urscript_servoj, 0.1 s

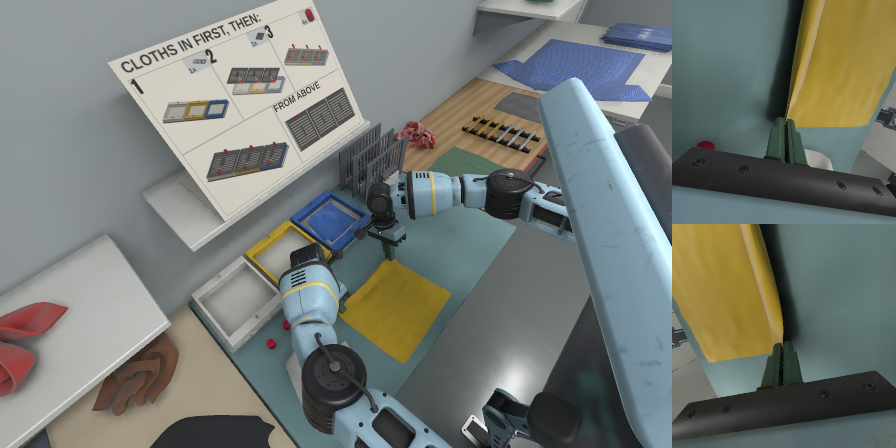R joints 103 15 -91 52 99 -91 -53, 575 -126 33, -30 10 -95, 95 0 -31, 2. L joints 110 10 -108 49 115 -85 -53, 573 100 34, -31 -9 -94, -95 -1 32, 2. Torso joints 432. Base. Camera 279 320 821, 50 -42 -76, -72 -69 -9
servoj([1.7969, 0.2579, -1.5837, 0.8999, 1.7339, -1.5939, -0.9206]) # right
rq_move(250) # right
servoj([1.9180, 0.1682, -1.8852, 0.8510, 2.0099, -1.4819, -0.9302]) # left
rq_move(250) # left
set_torso([0.432])
set_base([0.000, 0.000, 0.0000])

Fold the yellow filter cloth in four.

servoj([1.7951, 0.1739, -1.5801, 0.7153, 1.7366, -1.6324, -1.0158]) # right
rq_move(255) # right
servoj([1.8819, 0.0819, -1.8705, 0.6410, 2.0220, -1.5521, -1.0354]) # left
rq_move(252) # left
